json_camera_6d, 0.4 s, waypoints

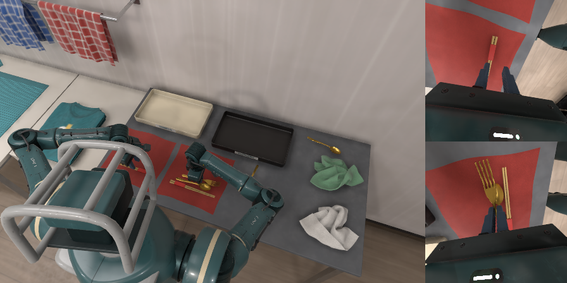R -52 155 1168, 4 55 83, -31 80 -52, 5. L -327 90 1178, 3 55 83, -34 79 -51, 28. Base. Camera 1122, -3 -56 -83
{"right": {"position": [-0.052, 0.155, 1.168], "rotation": [0.951, 0.235, -0.200, -0.307, 0.799, -0.518], "gripper": 0.005}, "left": {"position": [-0.327, 0.090, 1.178], "rotation": [0.939, 0.271, -0.210, -0.342, 0.787, -0.513], "gripper": 0.028}, "base": [0.000, 0.000, 0.000]}

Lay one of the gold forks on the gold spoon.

{"right": {"position": [-0.083, 0.164, 1.189], "rotation": [0.957, 0.218, -0.190, -0.286, 0.803, -0.523], "gripper": 0.003}, "left": {"position": [-0.327, 0.090, 1.178], "rotation": [0.939, 0.271, -0.210, -0.342, 0.787, -0.513], "gripper": 0.028}, "base": [0.000, 0.000, 0.000]}
